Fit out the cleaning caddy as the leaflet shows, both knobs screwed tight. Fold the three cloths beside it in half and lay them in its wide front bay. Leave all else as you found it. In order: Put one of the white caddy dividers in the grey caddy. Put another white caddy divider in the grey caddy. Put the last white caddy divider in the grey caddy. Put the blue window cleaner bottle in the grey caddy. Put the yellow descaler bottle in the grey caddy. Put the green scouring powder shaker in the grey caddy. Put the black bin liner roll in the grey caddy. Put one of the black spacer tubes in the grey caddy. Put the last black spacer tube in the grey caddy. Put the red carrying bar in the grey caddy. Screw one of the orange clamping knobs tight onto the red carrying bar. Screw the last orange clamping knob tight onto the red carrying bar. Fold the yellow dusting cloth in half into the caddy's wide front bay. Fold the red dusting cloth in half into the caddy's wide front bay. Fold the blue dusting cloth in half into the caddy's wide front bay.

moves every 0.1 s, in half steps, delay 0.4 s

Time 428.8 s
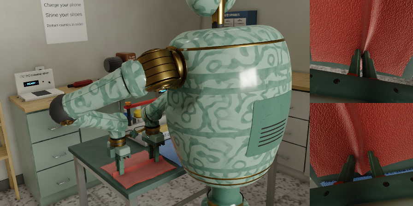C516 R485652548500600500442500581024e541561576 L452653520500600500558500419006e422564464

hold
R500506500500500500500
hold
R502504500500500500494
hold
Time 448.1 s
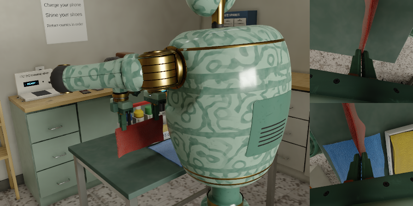C516 R490611568500600500442500581004e555533590 L456612541500600499558499419004e421543479

R510488545 L509486547
R509488539 L508488541
R508490531 L506490531
R504492524 L504492522
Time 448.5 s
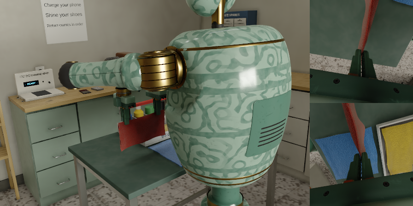C516 R492608578500600500442500581004e560533592 L458610551500600500558500418004e425542488

R503494516 L503494516
hold
R502498502 L502498502
hold
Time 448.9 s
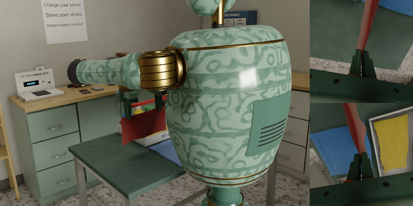C516 R494606587500600500442500581004e564532594 L460607560500600499558500418004e430541495

hold
hold
L500500500
hold
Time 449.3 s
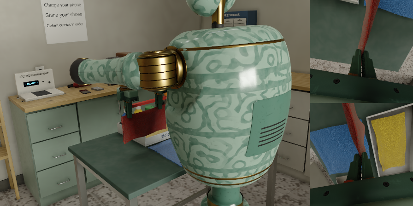C516 R494605589500600500442500582004e564532594 L461607562500600500558500418004e431541497

hold
hold
hold
hold
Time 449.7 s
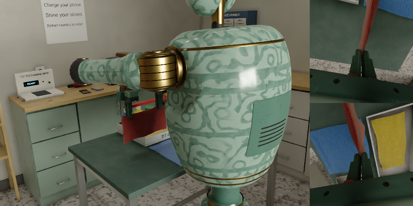C516 R495605589500600500442500582004e564532594 L461607562500600500558500418004e431541497

hold
hold
hold
hold
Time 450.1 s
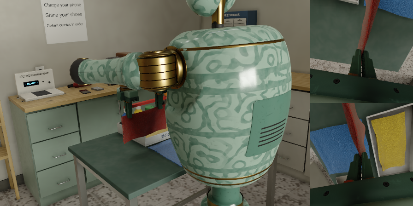C516 R495605589500600500442500582004e564532594 L461607562500600500558500418004e431541497

hold
B501497500
B504487500
B509473500
B513459499
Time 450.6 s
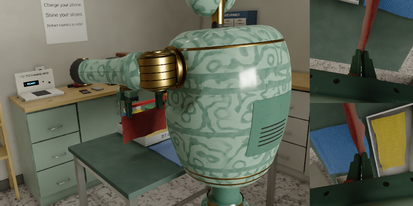C516 R495605589500600500442500581004e564532594 L461607562500600500558500418004e431541497

B516450499
B518446499
B517449499
B515455499
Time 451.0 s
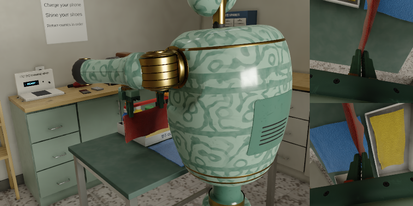C516 R497605593501600501442500581004e568532599 L463607566500600501558500418004e434541502

B512465499
B507480499
R497498494
hold
